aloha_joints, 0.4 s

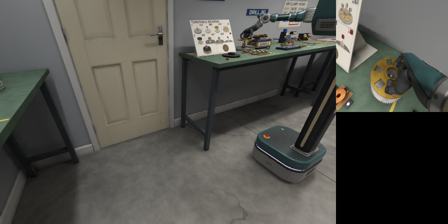R joints 81 39 -84 71 92 -45 24, 702 -93 944, -9 42 -90, 98 22 0, 26, tips 16 19 108, 17 76 108, 6 45 63, -10 42 56, -22 42 51. Torso joints 667. Base. Camera -437 1315 1100, 78 -38 -50, -45 -89 -2
[1.417, 0.673, -1.459, 1.243, 1.612, -0.793, 0.425, 0.27, 0.016, 0.019, 0.108, 0.017, 0.076, 0.108, 0.006, 0.045, 0.063, -0.010, 0.042, 0.056, -0.022, 0.042, 0.051, 0.667, 0.000, 0.000, 0.000]

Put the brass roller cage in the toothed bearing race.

[1.349, 0.660, -1.467, 1.214, 1.602, -0.728, 0.391, 0.12, 0.018, 0.033, 0.103, 0.019, 0.060, 0.102, 0.006, 0.045, 0.063, -0.010, 0.042, 0.056, -0.021, 0.042, 0.051, 0.667, 0.000, 0.000, 0.000]
